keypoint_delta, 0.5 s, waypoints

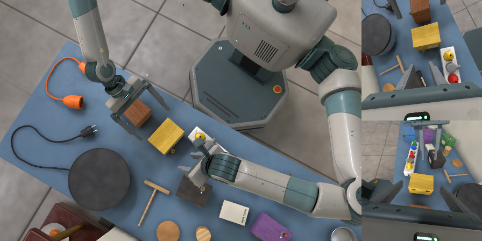R -99 1061 185, 53 71 -47, -66 1 -75, 128. L 22 1083 49, -37 92 10, 65 18 74, 50. Base. Camera 1192, 0 98 18, 100 0 0

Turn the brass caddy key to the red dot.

R490480508501499500501500500 L510485490500500501500500501 B500500500
